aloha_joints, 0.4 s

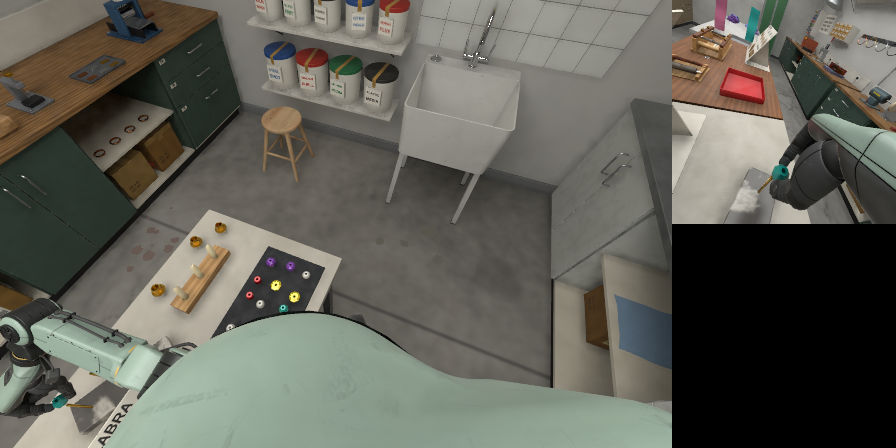R joints -52 34 60 35 -80 -55, 356 576 147, -15 -5 -99, -31 95 0, 11, tips 20 34 149, 21 77 150, 8 53 81, -14 50 72. Torso joints 841. Base. Camera 97 -23 953, 53 -18 -83, -32 -95 0
[-0.914, 0.594, 1.048, 0.615, -1.392, -0.952, 0.10, 0.020, 0.034, 0.149, 0.021, 0.077, 0.150, 0.008, 0.053, 0.081, -0.014, 0.050, 0.072, 0.841, 0.000, 0.000, 0.000]

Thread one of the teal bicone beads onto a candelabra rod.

[-0.924, 0.588, 1.014, 0.618, -1.352, -0.967, 0.00, 0.021, 0.042, 0.147, 0.021, 0.071, 0.149, 0.008, 0.053, 0.080, -0.014, 0.050, 0.072, 0.841, 0.000, 0.000, 0.000]
